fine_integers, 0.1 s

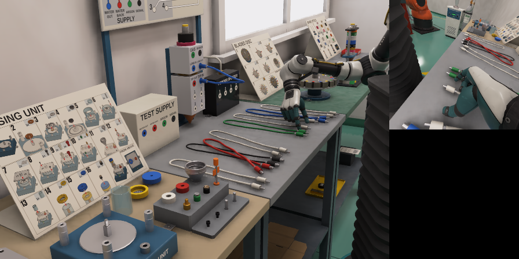R 330 -258 18, -35 20 -91, 50 87 0, 51, tips 15 2 124, 15 92 126, 7 44 74, -10 40 66, -21 39 60. Base. Camera 659 1238 548, 5 -94 -34, -100 -4 -4
32968,-25757,1840,-7028,-26420,-1510,5070,1519,210,12424,1472,9164,12554,661,4398,7406,-969,4031,6582,-2143,3923,5976,0,0,0

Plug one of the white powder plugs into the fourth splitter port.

33399,-24967,1854,-7017,-26424,-1490,5069,1526,209,12410,1476,9170,12555,662,4400,7414,-973,4022,6577,-2125,3928,5910,14,2,-1
